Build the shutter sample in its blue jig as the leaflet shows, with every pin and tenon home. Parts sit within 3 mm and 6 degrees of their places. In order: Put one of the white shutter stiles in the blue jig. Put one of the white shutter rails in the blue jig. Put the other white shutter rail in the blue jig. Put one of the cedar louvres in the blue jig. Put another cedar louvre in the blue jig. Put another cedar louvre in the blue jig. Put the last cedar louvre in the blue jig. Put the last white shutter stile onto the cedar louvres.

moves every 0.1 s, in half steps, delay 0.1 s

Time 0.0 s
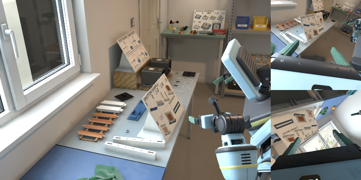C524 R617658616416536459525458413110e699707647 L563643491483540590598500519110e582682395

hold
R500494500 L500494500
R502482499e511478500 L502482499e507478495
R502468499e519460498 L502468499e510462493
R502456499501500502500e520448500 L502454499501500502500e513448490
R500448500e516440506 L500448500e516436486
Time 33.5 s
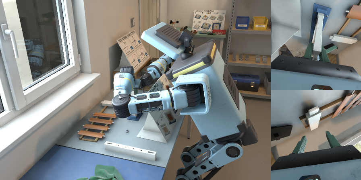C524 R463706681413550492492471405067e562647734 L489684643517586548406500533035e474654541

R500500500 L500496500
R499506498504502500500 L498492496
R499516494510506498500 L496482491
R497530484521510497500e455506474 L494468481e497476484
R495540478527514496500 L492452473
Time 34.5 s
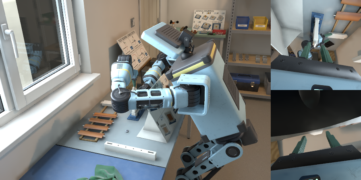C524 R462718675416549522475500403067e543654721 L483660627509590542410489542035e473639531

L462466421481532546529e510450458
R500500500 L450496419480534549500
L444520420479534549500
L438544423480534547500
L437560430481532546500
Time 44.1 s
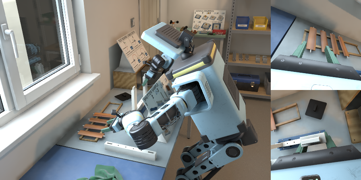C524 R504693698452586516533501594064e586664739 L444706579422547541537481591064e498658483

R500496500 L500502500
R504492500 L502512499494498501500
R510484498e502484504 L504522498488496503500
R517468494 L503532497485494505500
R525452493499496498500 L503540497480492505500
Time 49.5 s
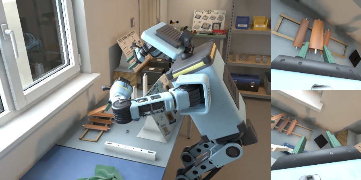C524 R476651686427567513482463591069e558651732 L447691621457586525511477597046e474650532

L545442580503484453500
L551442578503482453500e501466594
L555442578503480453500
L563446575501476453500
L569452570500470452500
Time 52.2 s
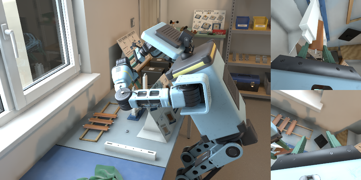C524 R476651686427567513482463591069e558651732 L493676653537586534435498576046e477655562

L498512501
L498510501
L498510501
L500508500
L500506500
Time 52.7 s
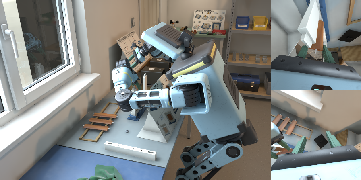C524 R476651686427567513482463591069e558651732 L493679653537587534435498576046e477657561

L500506500
hold
hold
L498504501500500500517
L498502501
hold
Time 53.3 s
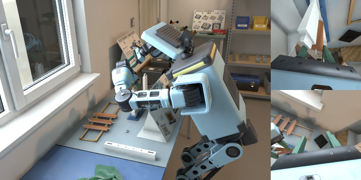C524 R476651686427567513482463591069e558652732 L493680653537586534435498576060e477657561

L502496499
L498492496
L495484494
L489470485499504503500
L482456475501510506500
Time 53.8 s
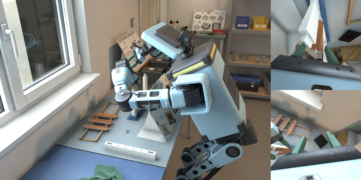C524 R476651686427567513482463591069e558651732 L492677652537587534436497576063e477655561

L475450465501520511500
L471452456501530517500
L463472458501538526500
L456498461500544533500
L447528467497542537500
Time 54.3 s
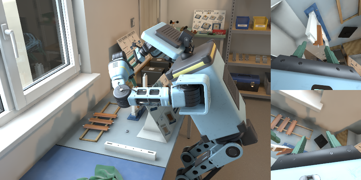C524 R476651686427567513482463591069e558651732 L484667642529592526459487590063e475647557

L441550472497540537500e496498482
L434566475496536535500e496504477
L431572479494530536500
L428576478494526536500
L427574476495524533500
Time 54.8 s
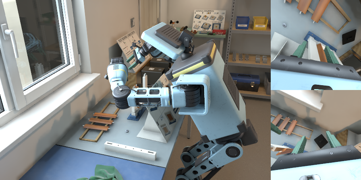C524 R476651686427567513482463591069e558652732 L466682635503599517497483599063e474649551

L428570471493524532500
L427568470493524532500
L426566468493524532500
L427562465494520529500
L437556467495516522500
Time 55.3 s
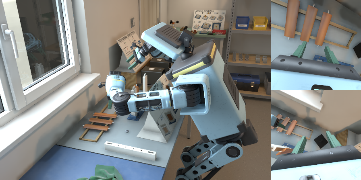C524 R476651686427567513482463591069e558652732 L446701628476596513524493597063e474655544

L447548471497510517500
L463534482498504510500
L480524489499502503500
L491510495
hold
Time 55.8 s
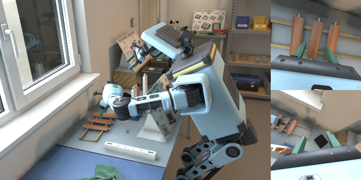C524 R476651686427567513482463591069e558652732 L435712622468594513531498595063e475658541

hold
hold
hold
L498506501
L496516502
L495530502
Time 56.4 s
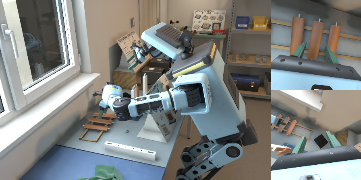C524 R476651686427567513482463591069e558652732 L434713622467594513531498595063e475659541

L490540502500498500500
L488544503e503514512
L488542503e503512512
L493532503
L495520502
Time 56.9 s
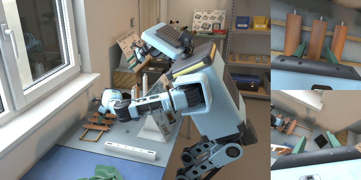C524 R476651686427567513482463591069e558652732 L431724623468594513530498595063e476663544

L496508500
hold
hold
L500500500500500500472
hold
hold
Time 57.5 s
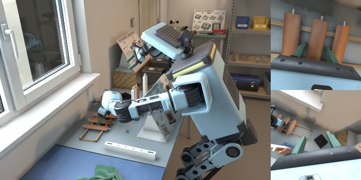C524 R476651686427567513482463591069e558652732 L431725623467594513530498595056e476664545

hold
hold
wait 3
L503490503502498499500
L505480506505496496500
L508466512511492486500
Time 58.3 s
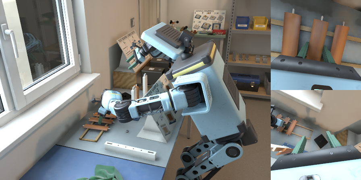C524 R476651686427567513482463591069e558652732 L432723624469594514529496596046e476663544

L515454519520486477500
L522446529529480467500
L529444535535476460500
R499500492501494502500 L533442538536474459500
R498500481503486503500 L533442538536476459500
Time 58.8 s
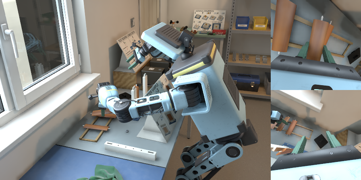C524 R476651686426567511481463591069e558652732 L438708632494593535504465593046e476662543

R497500464506476504500 L533438538538476458500
R496500447510466507500 L530438537538474458500e504512485
R494500434513456509500 L529436535538474458500e505514482
R495500426513450509500 L528434533538474458500
R496500418513448509500 L527434534539474460500
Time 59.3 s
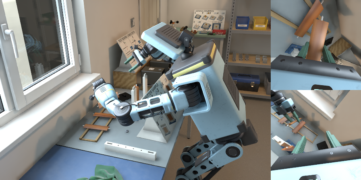C524 R475651670422562491454452575069e557654731 L447690641515572567463441572046e477666539

R496500418513448509500 L527434534539476460500
R497502427511454510500 L524440529533480465500
R500502436508462507500 L522448525525482473500
R500500456506474504500 L519462518517488484500
R499500474503486503500 L513476509509494491500
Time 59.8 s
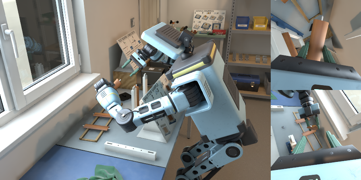C524 R474651652426558467434442547069e552656727 L453675648519546587435440546046e479673536

R500500487501494502500 L506488504
R500500496 L501498502502500499500
hold
hold
R495504498
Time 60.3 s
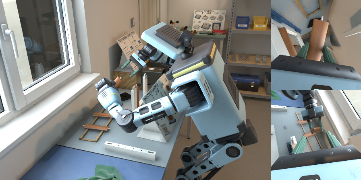C524 R474651650426558466433441545069e551656726 L454673649519544588433440544046e479674536

R490508493e497498499
R482516489501500502500
R474520486
R467528480
R463528477
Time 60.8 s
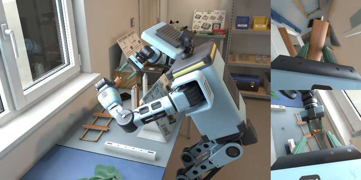C524 R468656647426557466433441545069e547658723 L454673649519544588434440545046e480673536

R464528479499502503500
R470524483
R480516489
R486510493
hold
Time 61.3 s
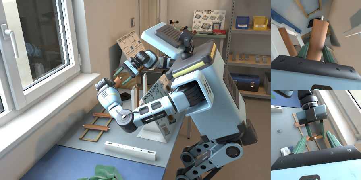C524 R461661643425557466434440546069e543661719 L454673649519544588434440545046e480673536

hold
R500500500500500500466
hold
hold
hold
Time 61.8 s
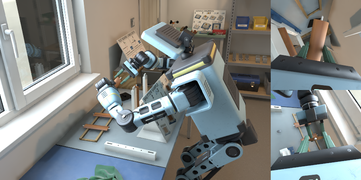C524 R460662643425557466434440546046e543661719 L454673649519544588433440544046e480673536

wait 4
R501498502
hold
hold
hold
L500500500500500500533
hold
L499500498
